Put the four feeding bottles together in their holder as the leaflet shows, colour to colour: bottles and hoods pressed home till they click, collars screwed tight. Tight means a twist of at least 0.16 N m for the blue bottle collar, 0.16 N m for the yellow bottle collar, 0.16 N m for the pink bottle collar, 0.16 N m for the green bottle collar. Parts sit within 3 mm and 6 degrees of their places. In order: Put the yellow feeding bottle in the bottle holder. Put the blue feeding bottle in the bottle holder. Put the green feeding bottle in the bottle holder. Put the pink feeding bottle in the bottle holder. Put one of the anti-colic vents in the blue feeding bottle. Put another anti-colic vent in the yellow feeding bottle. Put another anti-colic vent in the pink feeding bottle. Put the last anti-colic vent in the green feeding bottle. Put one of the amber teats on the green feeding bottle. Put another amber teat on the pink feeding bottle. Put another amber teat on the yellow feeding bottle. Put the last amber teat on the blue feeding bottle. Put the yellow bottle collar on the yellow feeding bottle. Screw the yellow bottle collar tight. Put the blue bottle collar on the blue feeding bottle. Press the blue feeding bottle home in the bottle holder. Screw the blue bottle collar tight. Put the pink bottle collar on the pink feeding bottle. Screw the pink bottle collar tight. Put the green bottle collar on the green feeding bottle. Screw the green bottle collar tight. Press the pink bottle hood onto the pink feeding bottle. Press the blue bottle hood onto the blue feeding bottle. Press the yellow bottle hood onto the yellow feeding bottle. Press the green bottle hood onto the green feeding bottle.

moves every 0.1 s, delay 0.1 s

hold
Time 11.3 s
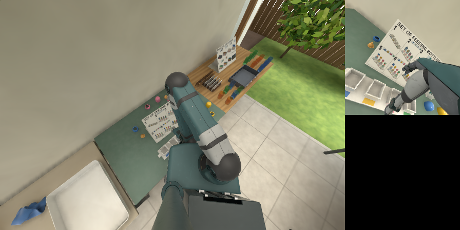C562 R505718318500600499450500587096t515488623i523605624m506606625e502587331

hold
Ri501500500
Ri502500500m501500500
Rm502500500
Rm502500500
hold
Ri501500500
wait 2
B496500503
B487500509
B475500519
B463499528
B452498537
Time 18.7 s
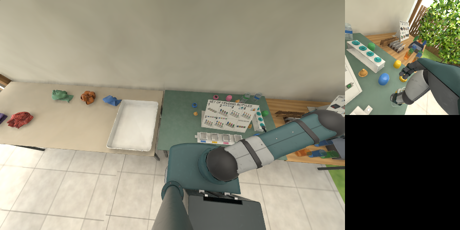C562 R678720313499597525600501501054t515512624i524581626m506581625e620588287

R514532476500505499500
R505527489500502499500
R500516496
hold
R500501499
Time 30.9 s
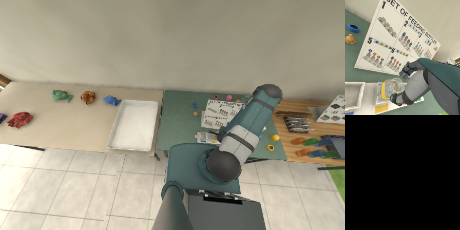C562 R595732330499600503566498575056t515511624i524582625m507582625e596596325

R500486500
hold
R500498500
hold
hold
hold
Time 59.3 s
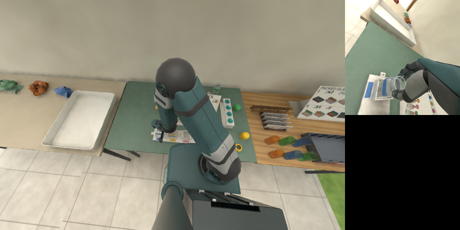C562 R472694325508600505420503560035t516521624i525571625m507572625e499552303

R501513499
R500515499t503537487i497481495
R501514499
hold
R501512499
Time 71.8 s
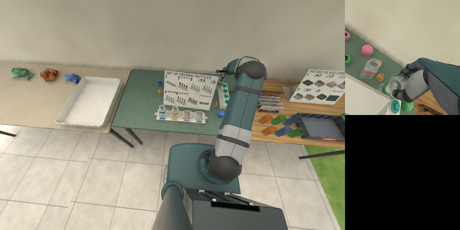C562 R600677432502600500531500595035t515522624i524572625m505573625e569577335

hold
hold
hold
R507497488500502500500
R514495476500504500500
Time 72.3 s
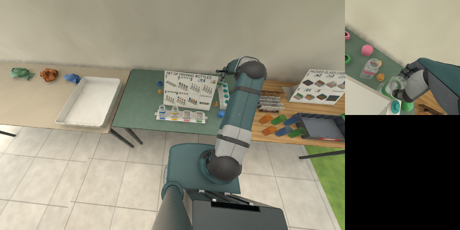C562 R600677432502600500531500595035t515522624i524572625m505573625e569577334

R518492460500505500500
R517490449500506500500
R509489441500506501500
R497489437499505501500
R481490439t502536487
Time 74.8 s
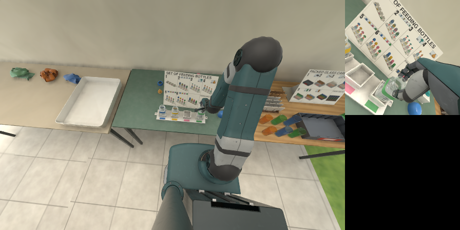C562 R553688363503600500510500599035t515522624i524572625m505573625e551548317

R500517500
R500514500
R500511499
R500512499500499500500
R500515499
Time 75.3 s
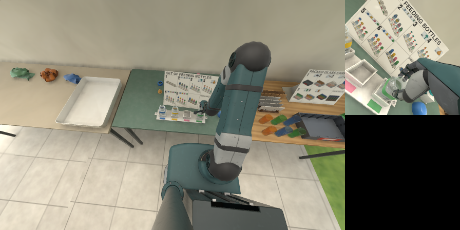C562 R553694364503600501510499599035t515522624i524572625m505572625e551554324

hold
hold
hold
R499508498t502520495i499491498m500490497
R499505498t499500500i500499500m500499500
R500502499t500498500i500502500m500502500
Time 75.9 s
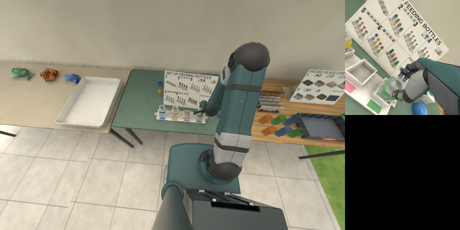C562 R553695364503600501510498600036t515520624i524571625m505572624e551555325

R500498498499500500500t500496500i500504500m500504500
R500496498t501490499i500510500m500510500
R500496499t501491500i500511500m501511500
Rt500495500i500506500m501506500
Ri500501500m501500500
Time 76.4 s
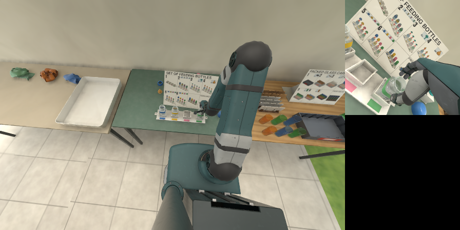C562 R553693363503600501510499600057t515511624i524582625m506584625e551554323

Rt500501500
hold
R500499501
R500492503
R501485507
R502483517
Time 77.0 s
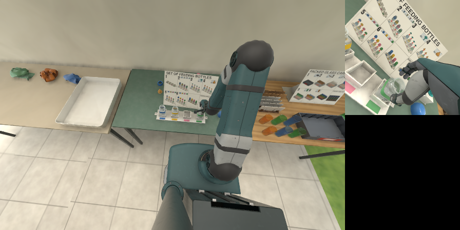C562 R553691364503600500510499600056t515511624i524582625m506582625e551553322

R503485526
R503489527t500501500
R502494521
R501498511
hold
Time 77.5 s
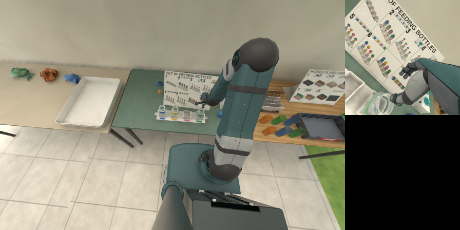C562 R555686375503600500509499600055t515512624i524582625m506582625e550549319

R500500501
hold
B501500500
B509500500
B521500500
B528500500
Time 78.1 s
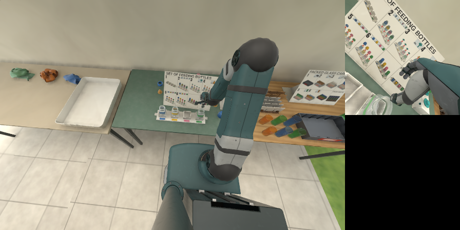C562 R555685377503600501509499600055t515512624i524582625m506582625e550550319

B524500500
hold
hold
hold
hold
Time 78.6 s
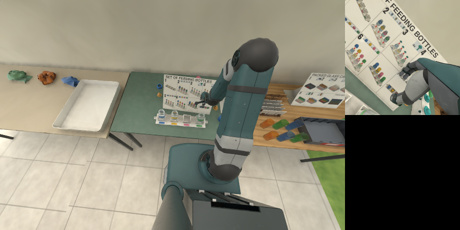C562 R555685376503600501509499600055t515512624i524582625m506582625e550550320

hold
hold
hold
R500490500
R501478502
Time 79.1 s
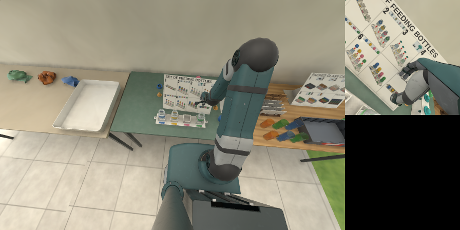C562 R555685376503600500509499600055t515512624i524582625m506582625e550550319

R501461505
R503448510499499500500t500501500
R506443521498499499500i500499500
R509445533498498498500
R512455545497498498500
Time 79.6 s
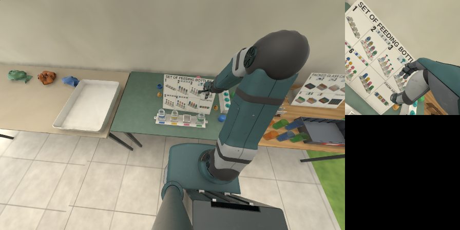C562 R556662383504600499508500600054t515512624i524582625m506582625e549538304

R516466555496497498500
R519480561496496497500
R521491564496496497500
R523502563496496497500
R523511562497496497500
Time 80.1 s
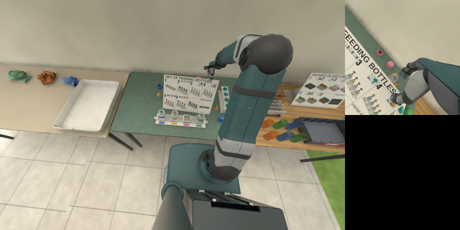C562 R566649413509599492503508600054t515512624i524581625m506582625e551544312

R523525558498496497500
R521537552498496497500
R517550541499496497500
R513558530500497498500
R509561518
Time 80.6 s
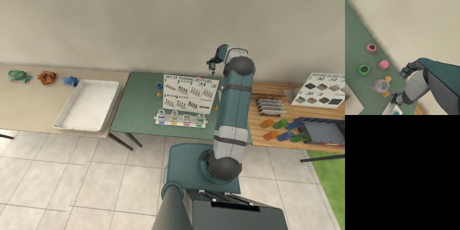C562 R576666439515598486496514599054t515513624i524581625m506582625e557574336

R505558510501499499500
R502547504
R501533501
R500517500
hold
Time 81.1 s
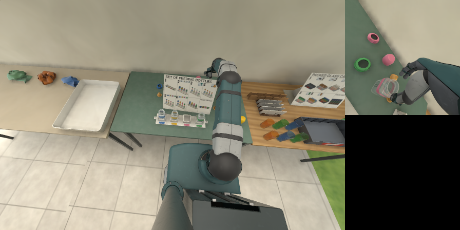C562 R578690443516598487495514599054t515513624i524581625m506582625e559596343

hold
R500500500
R500501499
R501507497500503502500
R502512495500505503500
R501515496500504502500
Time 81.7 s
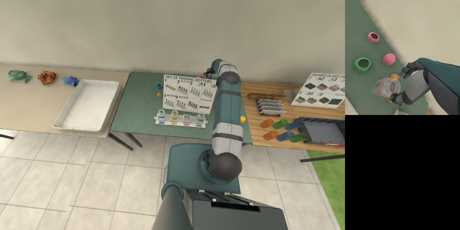C562 R578691443515598487496514599054t515513624i524581625m506582625e559597343

R500513498500502501500t500505500i500495500m500496500
R500509499
Rt500505500i500495500m500496500
Rt500504500i500495500m500496500
Rt500503500i500495500m500496500
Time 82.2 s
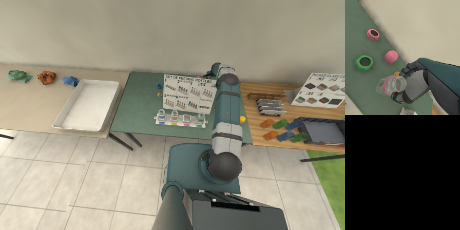C562 R578697441512598486500514599045t515517624i524576625m506578625e560600343

Rt500503500i500495500m500496500
Rt500499500i500501500m500496501
R500500500m500496501
R500500500500501501500t500501500i500499500m500501500
R501501500500507504500t500505500i500497500m500501500
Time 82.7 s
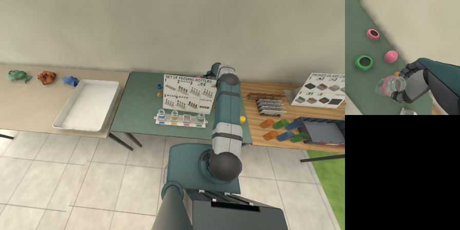C562 R578697441513598486500514599041t515517624i524574625m506573626e560600343

R502501500501514508500
R503501500502521511500i499497500m500499500
R503501499503525513500m500498499
R504501498504527514500
R504502498505526514500
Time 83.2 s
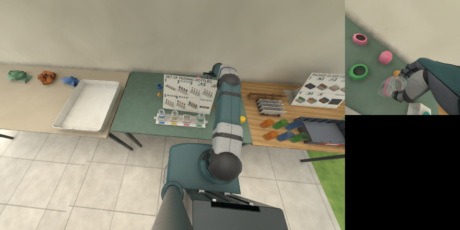C562 R578697441494599488526513596039t515519624i524573626m506574625e561600343

R503502498505522511500
R502501498504516508500t501503499m500499500
R501500499502509504500t500501500i500499500m500500501
R501498500501503501500t500499500i500501500m500501500
R500498500t500497500i500504500m500503500
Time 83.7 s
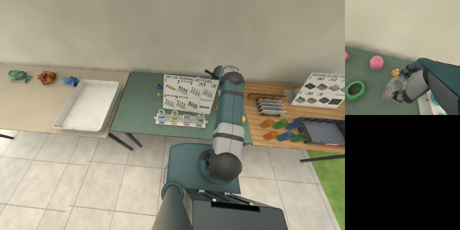C562 R579697441474597500554514583040t515518624i524573626m506574625e562596342

Rt500495500i500506500m500505500
Rt500496500i500505500m500504500
Rt500498500i500504500
R500500500500500500500i500502500
Rt501501500
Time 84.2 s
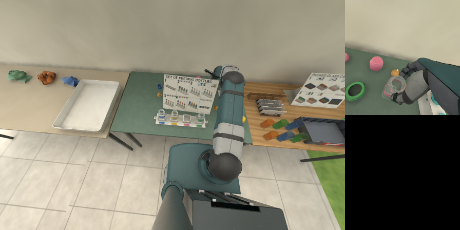C562 R579697441474597501555514582051t514514624i524580626m506579625e562595342

hold
R499500501499497499500i500500499
R498500502498494497500
R498500503498494497500
R498499503499496498500t500505500i500495500m500495500
R499500502500498499500
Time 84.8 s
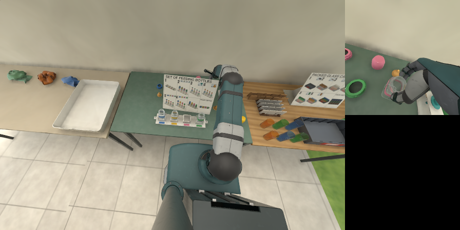C562 R578697442477597497550514586049t515515624i524580625m506579625e562597343

Rt500505500m500495500
Rt500504500i500496500m500495500
Rt500499500i500496500m501500500
Ri500496500m500501500
Rt500503499i500501500m500499499
R500501499501504502500t500506499i500501500m500497500
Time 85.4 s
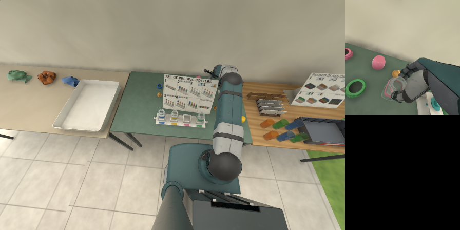C562 R578697442478597497549514586041t515517625i524572625m507574625e562598343

R501503499502508504500
R501502499502506503500t500504500i500499500m500498500
hold
hold
R500484500t501507499i499497499m500496499
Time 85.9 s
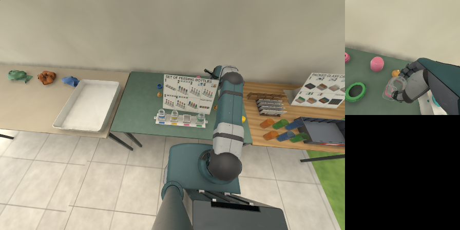C562 R578697442474597501554514583040t515519624i524574625m507573625e562597343

R500465499t501518496i499492498m499491497
R499446499t503530491i498485497m499485495
R497436497t503537487i498482495m499482493
R494431496t503535488
R492431493499499500500t503536488i498481495m500481493
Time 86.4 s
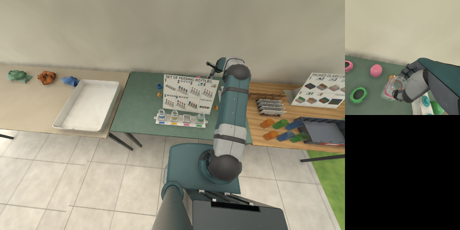C562 R578677441474597502554513583036t516522624i524572625m506573625e561582339

R489432490499498500500
R486433487t503536487
R480436482499498500500
R475440476499497500500
R468448467499496500500
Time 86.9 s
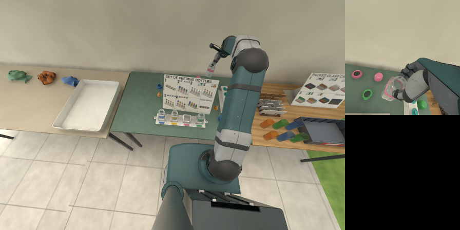C562 R573646436474597501553513584036t515522624i524572625m506572625e556559327

R463459460499495500500
R459475453499494500500
R458489447499493500500
R459503444499493500500
R462513443499494500500
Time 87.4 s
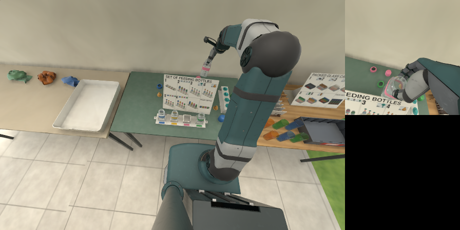C562 R553625413474597499544513589036t515522624i524572625m506573625e548539305

R465521443499494500500
R467525444499494500500
R470530444499494500500
R474535446499494500500
R478542449499495500500
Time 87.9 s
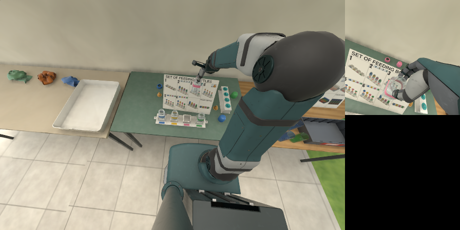C562 R537635383475597496534513593036t515522624i524572625m506573625e543530286

R482548453499496500500
R486554460499496500500
R489558468499497500500
R493559479
R495557487500499500500
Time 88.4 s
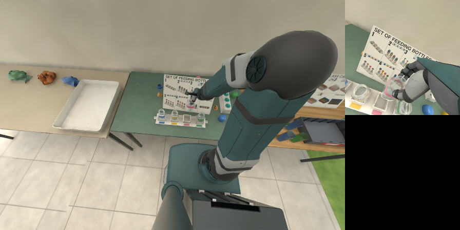C562 R529662360475597493527514595036t515522624i524572625m506573625e541532291

R497546493500499500500
R499532497
R500516499
hold
hold
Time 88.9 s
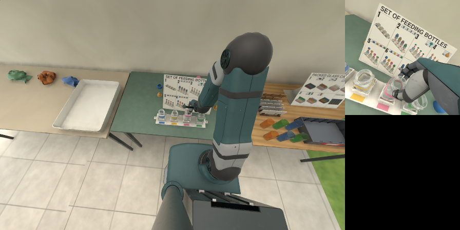C562 R527683356475597493526514596036t515522624i524572625m506573625e538543311

hold
hold
R500503499501495497500
R499508499502491495500
R499515499502492496500
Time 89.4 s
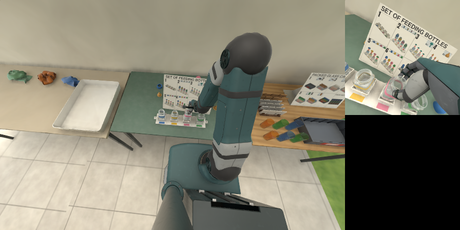C562 R527683356477597493524513596036t515522624i524572625m506573625e538543312

R499520499501496498500
R500521500
R500522499
R499518500
R499513499
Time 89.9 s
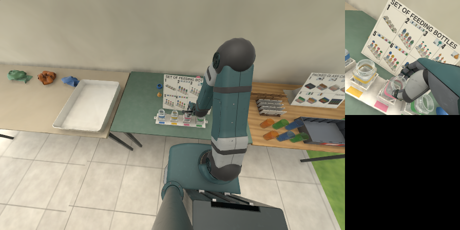C562 R527692356481598493517510598035t516521624i524572625m506572625e537551321

R500511499
R500514499
R499514499
hold
hold
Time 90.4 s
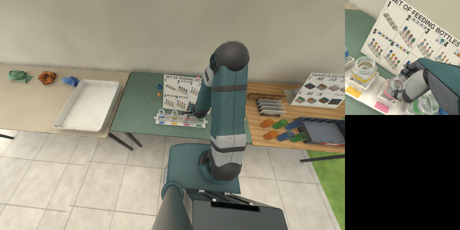C562 R527695357481598495517509598035t516520624i524570624m506571623e537554324

R499508498t502529492i498488498m500487497
R499504498t500510498i499496499m500496499
R499501498t500499500i500501500m500501500
R499498498t500497500i500503500m500503500
R500497498t500495500i500504500m500504500
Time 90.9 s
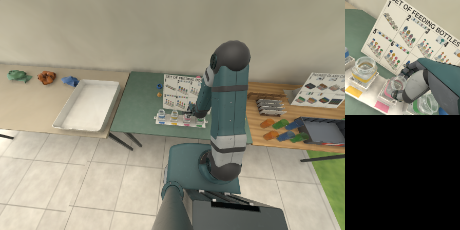C562 R527695356481598494517510598039t516519624i524573625m506573624e537553323

R500497499t499490500i500510501m500510501
Rt499493500i500510500m500511501
Rt499497500i500506500m500506501
R500499500i499500500m500500501
Rt500501500i500498500
